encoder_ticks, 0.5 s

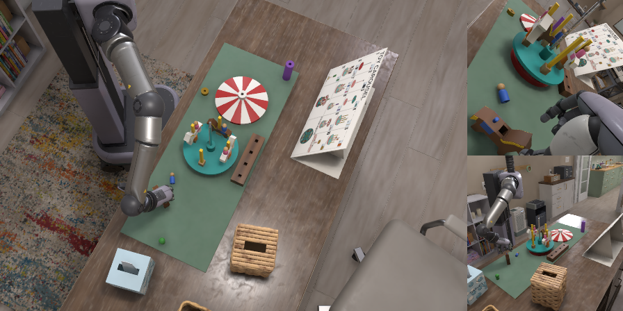R joints 107 63 -60 61 -102 89 34, 177 -600 110, -2 5 -100, 88 48 0, 27, tips 13 12 105, 13 67 106, 6 37 62, -8 34 56. Torso joints 817. Base. Camera 317 -1050 1671, 6 35 -93, 100 -9 4
3261,2765,1362,2742,887,3059,2432,27,13,12,105,13,67,106,6,37,62,-8,34,56,817,0,0,2048

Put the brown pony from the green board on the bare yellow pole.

3229,2785,1416,2718,873,3035,2434,20,13,17,105,13,62,106,6,37,63,-8,34,55,817,0,0,2048
